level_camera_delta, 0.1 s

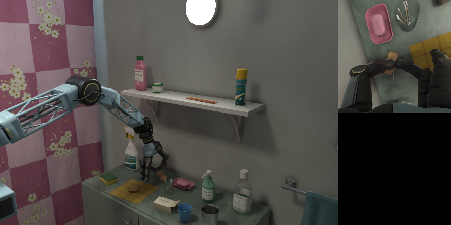R -57 715 1470, 34 94 -3, -80 27 -54, 0, tips 0 -11 158, 30 100 174, 0 8 160, -30 100 174. Camera 805, 0 25 97, 100 1 0

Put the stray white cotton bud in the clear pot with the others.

R506486481485492487501t500503499i500500500m500496498r500500500
